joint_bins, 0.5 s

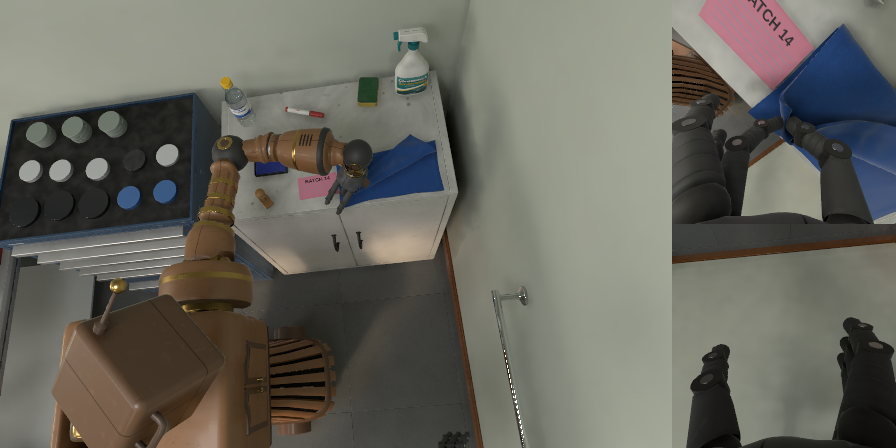R joints 22 0 113 0 -107 -90, 608 -236 25, 47 0 -88, 0 100 0, 126, tips 0 -75 145, 23 74 147, 0 74 147, -23 74 147. L joints 1 79 106 -100 104 59, 401 537 49, -17 4 -99, 72 69 -10, 0, tips 0 11 145, 23 -78 145, 0 -7 147, -23 -78 145. Torso joints 717. Camera 467 14 1275, -9 32 -94, 99 -8 -12

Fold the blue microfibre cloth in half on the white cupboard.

128 128 128 128 128 128 255 128 128 128 128 128 128 128 128 128 128 128 128 127 127 129 127 128 129 0 128 128 128 128 128 128 128 128 128 128 128 128 128
